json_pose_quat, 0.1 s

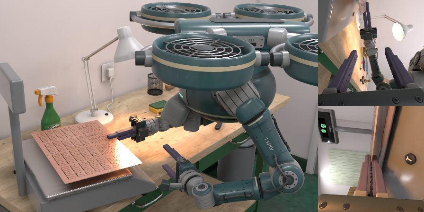R 353 -144 974, 83 55 0, 0 0 -100, 2. L 176 22 985, 35 -94 0, 0 0 100, 60. Camera 322 1207 1648, -9 -92 -38, -100 9 3
{"right": {"position": [0.353, -0.144, 0.974], "rotation": [0.623, -0.623, 0.334, -0.335], "gripper": 0.002}, "left": {"position": [0.176, 0.022, 0.985], "rotation": [0.696, 0.696, 0.125, 0.123], "gripper": 0.060}}

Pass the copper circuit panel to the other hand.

{"right": {"position": [0.354, -0.143, 0.969], "rotation": [0.630, -0.616, 0.333, -0.336], "gripper": 0.000}, "left": {"position": [0.177, 0.022, 0.986]}}
